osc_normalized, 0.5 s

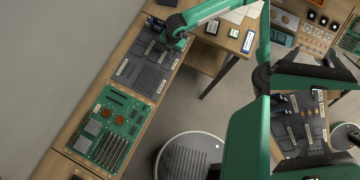R 391 -463 51, 0 0 -100, -97 22 0, 43. L 511 332 224, 0 0 -100, 0 -100 0, 110. Base. Camera 399 97 981, 10 -33 -94, -96 -27 0

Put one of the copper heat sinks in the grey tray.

[0.257, 0.694, -0.001, 0.000, 0.000, 0.000, 0.22, 0.000, 0.000, 0.000, 0.000, 0.000, 0.000, -1.00, 0.000, 0.000, 0.000]
